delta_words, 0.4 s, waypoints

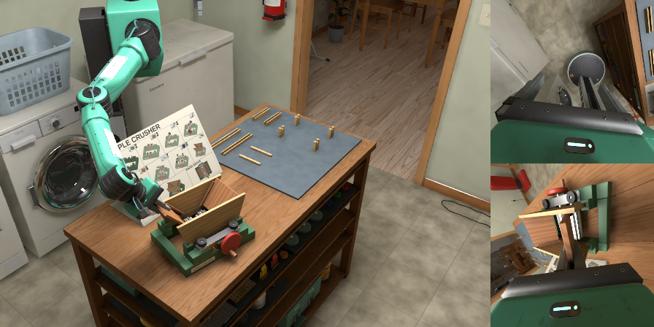R -246 931 1078, 48 79 39, -61 62 -49, 8. L -230 709 2302, -1 100 0, 22 0 -98, 110. Base. Camera 1138, 0 58 82, 100 0 0

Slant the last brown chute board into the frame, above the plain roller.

R right 12 down 19 away 10 close 7 L right 0 B500500500
